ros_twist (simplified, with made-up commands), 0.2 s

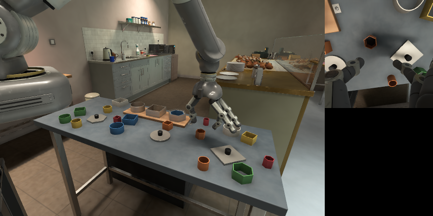R 613 -181 956, 0 -3 -100, 21 -98 3, 71, tips 0 -48 176, 30 125 157, 0 46 178, -30 124 157. Base. Camera 77 -549 1271, 59 71 -38, 77 -64 0

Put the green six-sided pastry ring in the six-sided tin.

twist: {linear: {x: -0.069, y: -0.233, z: 0.000}, angular: {x: 0.06, y: 0.02, z: 0.41}}
gripper: {position: 0.071}
thumb: {thumb_x: 0.000, thumb_y: 0.000, thumb_z: 0.000}
index: {index_x: 0.000, index_y: 0.000, index_z: 0.000}
middle: {middle_x: 0.000, middle_y: 0.000, middle_z: 0.000}
ring: {ring_x: 0.000, ring_y: 0.000, ring_z: 0.000}
cmd_vel: {linear: {x: 0.000, y: 0.000}, angular: {z: 0.00}}
